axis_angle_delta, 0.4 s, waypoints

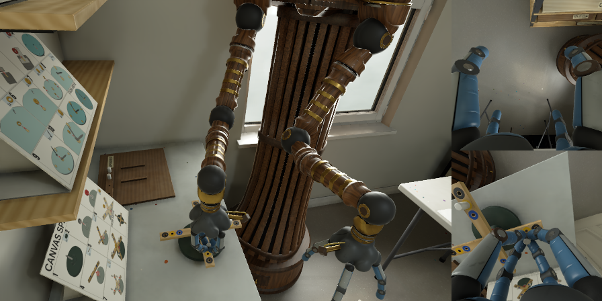R 732 6 120, 0 0 -100, 95 -30 0, 11, tips 0 -16 179, 16 0 179, 0 15 179, -14 0 179. L 603 407 137, 0 0 -100, 0 -100 0, 195, tips 0 110 179, 110 0 179, 0 -110 179, -110 0 179. Base. Camera 1212 302 869, -74 -40 -55, -51 85 7

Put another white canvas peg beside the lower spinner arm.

right position: 0.0 -0.3 0.0; rotation: 0.75 0.51 0.41 0.1; gripper: 0.0; thumb: 0.0 0.8 -0.4; index: -1.2 0.0 -0.6; middle: 0.0 -1.1 -0.7; ring: 1.2 -0.1 -0.7
left rotation: 0.57 -0.82 0.00 0.1
base: 0.0 0.0 0.0
